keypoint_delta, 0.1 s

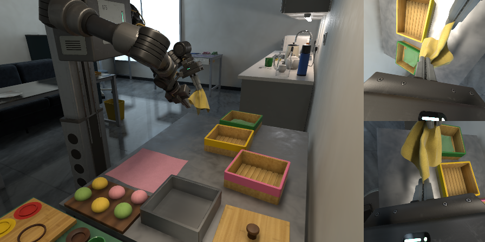R 27 358 1087, 51 74 43, 85 -34 -41, 2. L 84 288 1165, 39 90 -19, -81 44 39, 2. Base. Camera 548, 0 38 93, 100 1 0

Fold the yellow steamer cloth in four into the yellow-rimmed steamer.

R503470506497519465490522469 L501500501502498496495502500 B500500500
